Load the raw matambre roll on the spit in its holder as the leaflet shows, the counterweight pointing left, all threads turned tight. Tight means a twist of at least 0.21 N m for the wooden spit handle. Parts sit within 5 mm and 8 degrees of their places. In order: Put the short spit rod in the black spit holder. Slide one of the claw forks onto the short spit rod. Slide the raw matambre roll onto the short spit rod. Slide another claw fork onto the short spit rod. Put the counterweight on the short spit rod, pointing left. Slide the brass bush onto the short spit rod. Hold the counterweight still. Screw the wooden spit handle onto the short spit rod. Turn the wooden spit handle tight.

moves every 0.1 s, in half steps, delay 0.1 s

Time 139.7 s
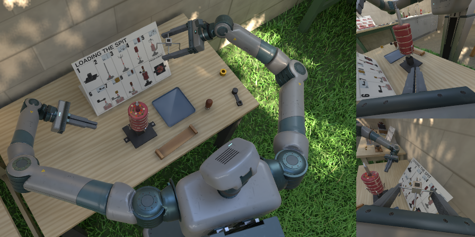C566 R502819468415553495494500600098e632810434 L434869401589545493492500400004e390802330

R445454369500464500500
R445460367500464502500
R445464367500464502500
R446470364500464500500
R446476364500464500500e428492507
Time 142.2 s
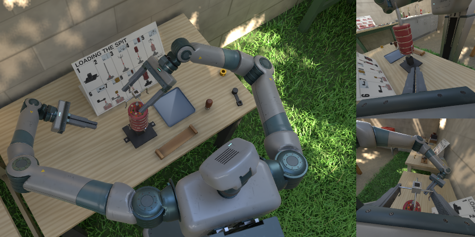C566 R474811403432553449439499579098e598808437 L434869401589546493492500400004e390802330

R502532498
R502534500
R504534499
R504536499
R503542497
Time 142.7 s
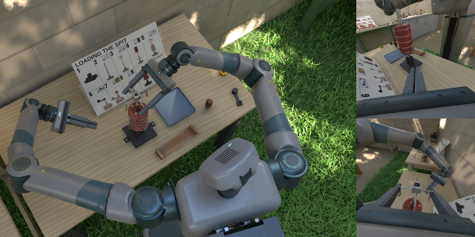C566 R474817403432552448439500579098e599813436 L434869401589546493492500400004e390802330

R502550498
R502572498
R502590500
R504596499
R503588497
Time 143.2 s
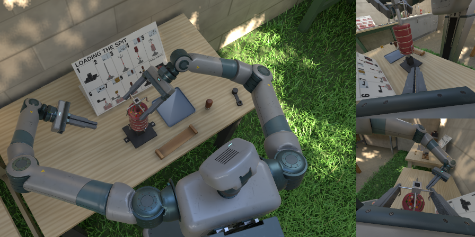C566 R474830403432552448439500579098e601821434 L433869401589546493492500400004e390802330

R503570497
R502548498
R504526499
hold
hold
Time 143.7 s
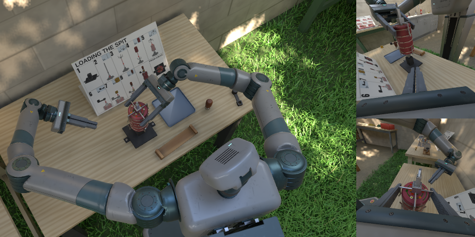C566 R474845403432552448439500579098e602830431 L434869401589546493492500400004e390802330

hold
R502498498
R502498498500500498528
hold
hold
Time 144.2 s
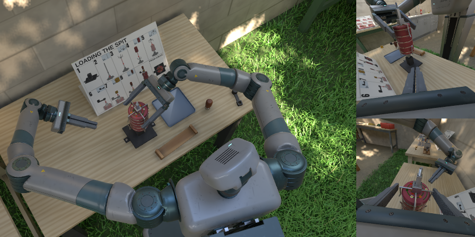C566 R474845403433553448439500579126e602830431 L434869401589546493492500400004e390802330

hold
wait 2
R521482514
R546466531
R573450552500508502500
R591446562500516500500
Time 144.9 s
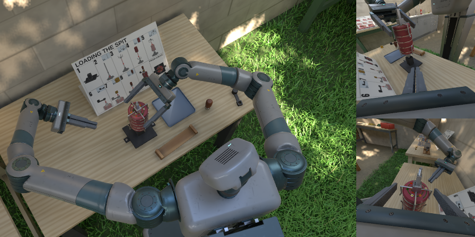C566 R477843405433553448439500580126e605829432 L433869401589545493492500400004e390802330

R608456567500526500500
R618470565502534500460
R624490561502538498460
R627502557500540498460e652486465
R628514552500540498462
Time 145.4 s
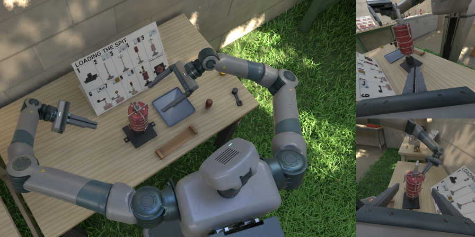C566 R499835419424554463456500590096e631824431 L434869401589545493492500400004e390802330

R629524550500538498500
R629530548500538500500
R630536546500538498500
R630540544500540498500
R630542544500540498500
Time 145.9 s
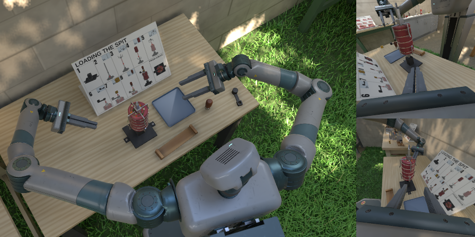C566 R526841431417554487485500599058e663822418 L434869401589545493492500400004e390802330

R628548544500540498500
R628552542502540498500e603470410
R625554541502538498500
R625556541500540498500
R623562541500540498500
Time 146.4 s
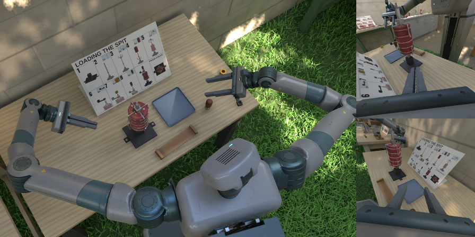C566 R554851441418555512515500599058e688817399 L434869401589546493492500400004e390802330

R623564541500540498500
R621570541500540498500
R619574542500540498500
R613582541500540498500
R605586543500540498500
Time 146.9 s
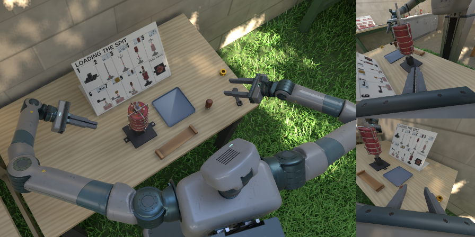C566 R580865450425556535543500590058e701811382 L434868401589546493492500400004e390802330

R585586541500536498500
R563580536500532498500
R535566527500524498500
R514548519500516500500
R503524512500510500500
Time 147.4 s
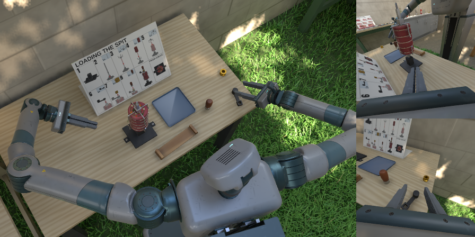C566 R597883459437558552564500577058e703815375 L434869401589546493492500400004e390802330

R501510504
hold
hold
hold
hold
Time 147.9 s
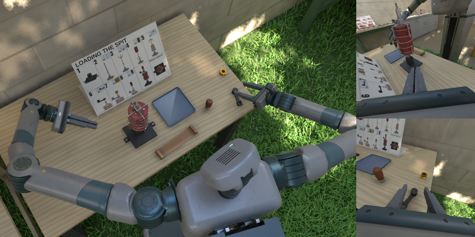C566 R597887460439558555567501574058e702819375 L434869401589546493492500400004e390802330

hold
R498498498
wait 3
R494514501
R487530507502500500500e485528514
R480544512e477542517
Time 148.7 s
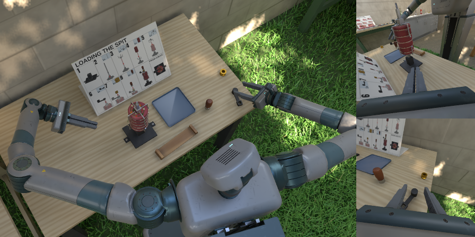C566 R597887460439558555567500574058e702820375 L434869401589546493492500400004e390802330

R479544515
R484538512
R488528509
R495516503
hold
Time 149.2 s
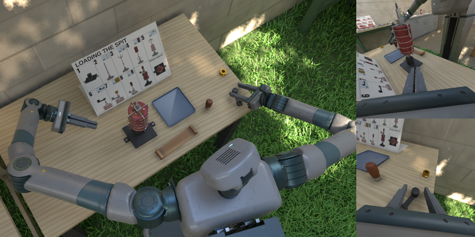C566 R593896463439557555567500574058e697829378 L434869401589546493492500400004e390802330

hold
R502498500500500500460
R502498500500500500460
R502498500500500500460
R500498498500500500472
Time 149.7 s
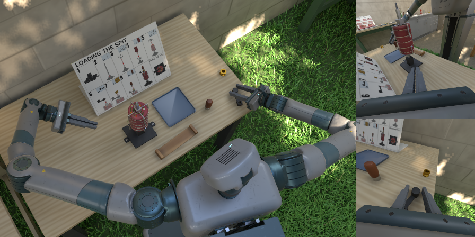C566 R593897464439557555567500574027e697829378 L434869401589546493492500400004e390802330

hold
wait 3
R499470496500496500500
R497438495500492500500
R492408493500482500500
R485396487500474500500e515418523
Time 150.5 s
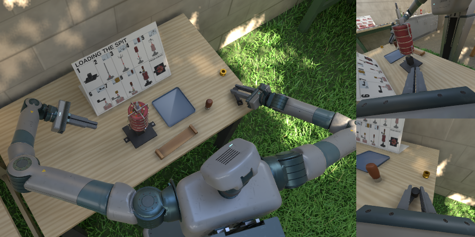C566 R592891463438557554565500576026e699822380 L434869401589546493492500400004e390802330

R474388483500468500500
R462382475500464500500
R449378470500462502500
R434378461500458502500
R425380457500458502500
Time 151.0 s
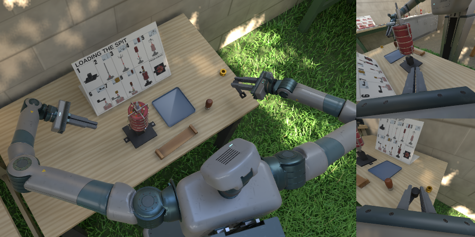C566 R587870460429558539548500588026e700810383 L434869401589546493492500400004e390802330

R416386453500456502500
R409392450500458502500
R405400447500458500500
R402406445500458500500
R400412444500458500500e430508585
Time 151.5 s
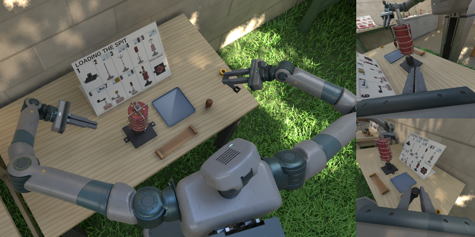C566 R567845449419558513516500599026e692810397 L434869401589546493492500400004e390802330

R396418443500458502500e419504589
R393424441500458502500
R391430440500458500500
R391434440500460500500
R389436438500460500500
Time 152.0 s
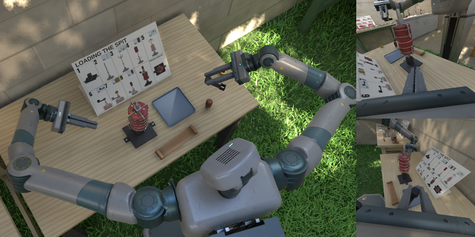C566 R546830438419558490488500599026e677811412 L434869401589546493492500400004e390802330

R389440438500460502500
R388446436500460502500
R388450436500460502500
R386454436500460500500e352478563
R386458436500460500500
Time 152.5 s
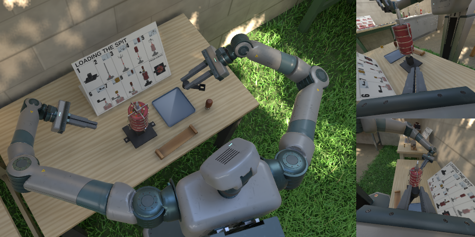C566 R522818425426557466458500591026e649809429 L434869401589546493492500400004e390802330

R384462437500460502500
R384468437500460502500
R384472437500460502500
R386478435500460500500
R386484435502462500500
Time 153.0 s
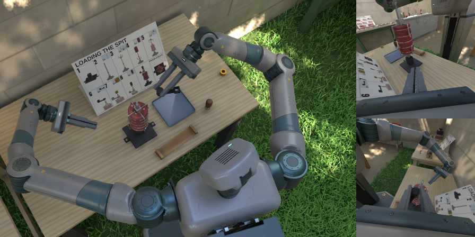C566 R494810411441557443430500572026e607804438 L433869401589546493492500400004e390802329

R384492435502462502500
R391500440502464502500
R402508445500466502500
R423510457500472500500
R446512469500480500500
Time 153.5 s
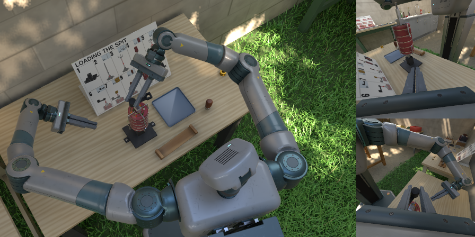C566 R472810399458557430414500551026e579801434 L433869401589546493492500400004e390802329

R469508480
R488504490500496502500
hold
hold
hold
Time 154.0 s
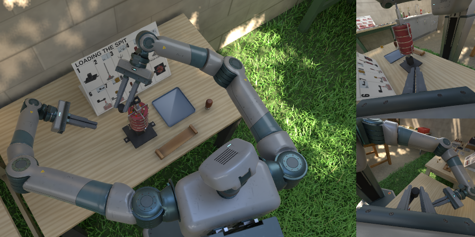C566 R464812395464557426410500543026e567801430 L434869401589546493492500400004e390802329

hold
R502508500
R502520500500498498500
R502530500
R502534500
R504534499
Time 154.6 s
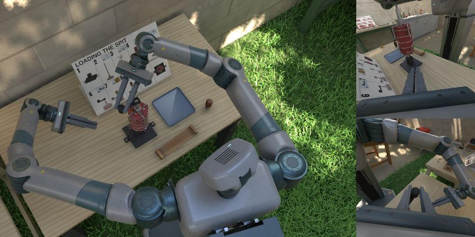C566 R464815395465557426409500542026e567802430 L434869401589546493492500400004e390802329

R504534499
R504536499
R504538499
R503538497
R503534497
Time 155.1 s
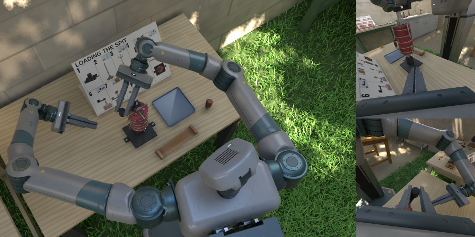C566 R464823395466557426409500542026e568807430 L434869401589546493492500400004e390802329

R504520499
hold
hold
R502498498
hold
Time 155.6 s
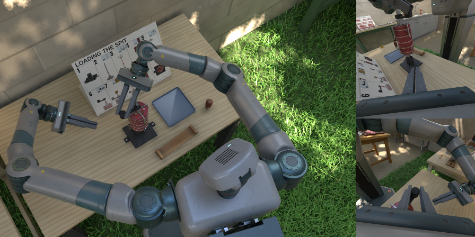C566 R464828395466557426409500542026e568810429 L434869401589546493492500400004e390802329

R502498498500500500525
hold
hold
hold
hold
hold
